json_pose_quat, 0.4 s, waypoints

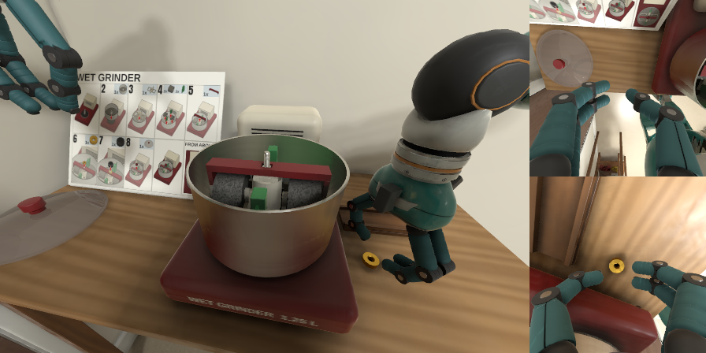R 362 -187 30, 0 0 -100, -95 -31 0, 36, tips 0 -27 130, 12 26 131, -12 26 131. L 438 244 244, 1 0 -100, -21 -98 0, 22, tips 0 20 146, 12 -19 147, -12 -19 146. Base. Head -2 32. Camera 197 -4 276, 85 -4 -53, -4 -100 0
{"right": {"position": [0.362, -0.187, 0.030], "rotation": [0.003, 0.811, -0.586, 0.000], "gripper": 0.036, "thumb": [0.000, -0.027, 0.130], "index": [0.012, 0.026, 0.131], "middle": [-0.012, 0.026, 0.131]}, "left": {"position": [0.438, 0.244, 0.244], "rotation": [0.002, -0.994, 0.105, -0.005], "gripper": 0.022, "thumb": [0.000, 0.020, 0.146], "index": [0.012, -0.019, 0.147], "middle": [-0.012, -0.019, 0.146]}, "base": [0.000, 0.000, 0.000], "head": [-0.042, 0.559]}

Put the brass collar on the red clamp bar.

{"right": {"position": [0.363, -0.186, 0.007], "rotation": [0.002, 0.811, -0.586, 0.000]}, "left": {"position": [0.438, 0.243, 0.244], "thumb": [0.000, 0.021, 0.145], "middle": [-0.012, -0.019, 0.147]}, "head": [-0.049, 0.551]}
